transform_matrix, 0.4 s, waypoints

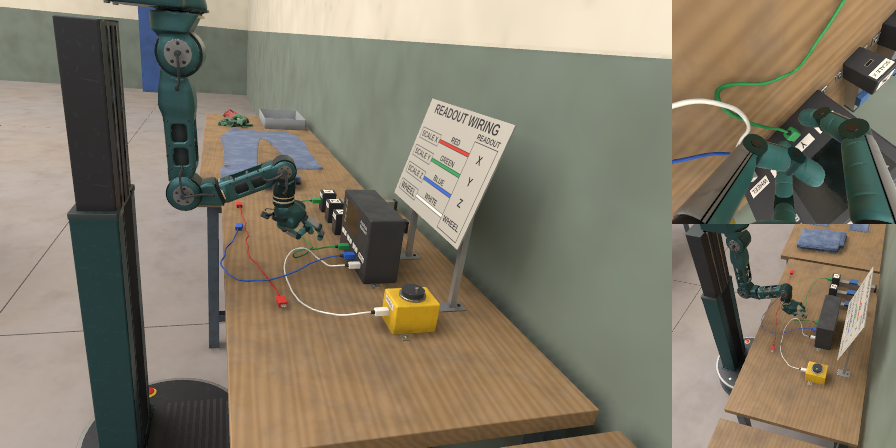R 431 25 68, 62 26 -74, 68 28 68, 40, tips 0 29 106, 24 14 153, -24 14 153. Base. Camera 173 -1224 620, 24 90 -37, 97 -22 9
matrix: -0.379 0.683 0.625 0.431 0.925 0.278 0.258 0.025 0.002 0.676 -0.737 0.068; gripper: 0.040; thumb: 0.000 0.029 0.106; index: 0.024 0.014 0.153; middle: -0.024 0.014 0.153
base: 0.000 0.000 0.000

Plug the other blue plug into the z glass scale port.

matrix: -0.729 0.501 0.466 0.347 0.684 0.530 0.500 0.105 0.004 0.684 -0.730 0.058; thumb: 0.000 0.029 0.107; index: 0.023 0.014 0.153
